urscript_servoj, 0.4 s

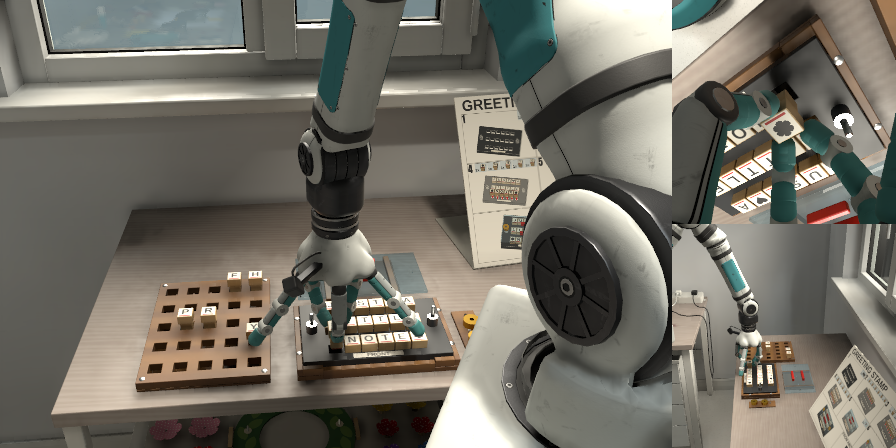R joints 41 36 121 0 23 20, 389 -285 803, 0 0 -100, 48 -87 0, 23, tips 0 -19 147, 109 -36 133, 12 16 147, -12 16 147, -107 -35 135. Torso joints 682. Base. Camera 99 367 1350, 35 -80 -48, -92 -40 -1
servoj([0.7152, 0.6317, 2.1040, 0.0027, 0.4079, 0.3473])
rq_move(218)
set_thumb([0.000, -0.019, 0.147])
set_index([0.109, -0.036, 0.133])
set_middle([0.012, 0.016, 0.147])
set_ring([-0.012, 0.016, 0.147])
set_little([-0.107, -0.035, 0.135])
set_torso([0.682])
set_base([0.000, 0.000, 0.0000])

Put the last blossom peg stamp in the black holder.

servoj([0.7103, 0.6530, 2.0996, 0.0027, 0.3912, 0.3523])
rq_move(242)
set_thumb([0.000, -0.016, 0.146])
set_index([0.108, -0.035, 0.134])
set_middle([0.010, 0.013, 0.146])
set_ring([-0.011, 0.013, 0.145])
set_little([-0.107, -0.035, 0.134])
set_base([0.000, 0.000, 0.0001])
